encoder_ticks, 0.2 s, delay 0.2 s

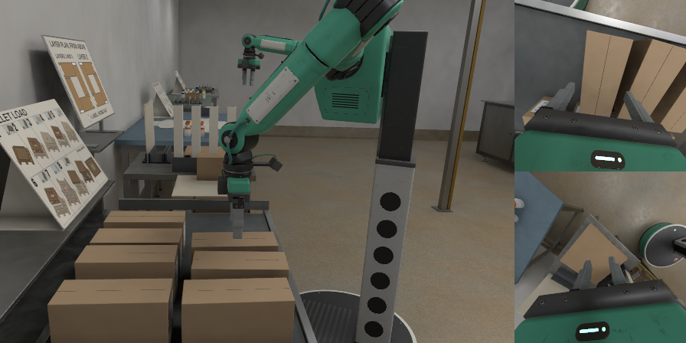R joints 98 61 -91 60 91 -96 -77, 656 -607 1159, 2 1 -100, -98 22 -1, 33. L joints 52 113 -100 119 79 -43 35, 212 608 897, 0 0 -100, -45 89 0, 95. Torso joints 735. Base. Camera -124 1448 1267, 31 -91 -26, -94 -34 4
3163,2737,1010,2735,3088,958,1167,33,2640,3335,906,3397,2952,1560,2449,95,735,0,0,2048

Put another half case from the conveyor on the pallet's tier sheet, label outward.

3163,2738,1010,2736,3088,958,1167,33,2620,3269,859,3349,2908,1623,2493,95,735,0,0,2048
